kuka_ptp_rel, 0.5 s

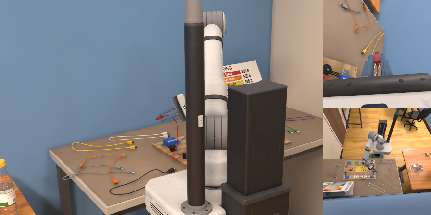R joints 32 36 117 78 69 -43, 560 -73 982, 47 79 -40, 46 17 87, 14. Torso joints 514. Base. Camera -1044 737 1576, 85 -43 -29, -46 -89 -3

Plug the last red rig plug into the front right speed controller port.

PTP_REL {A1 9.53, A2 2.34, A3 -8.35, A4 -14.58, A5 6.51, A6 -26.42}
GRIP(0.0)
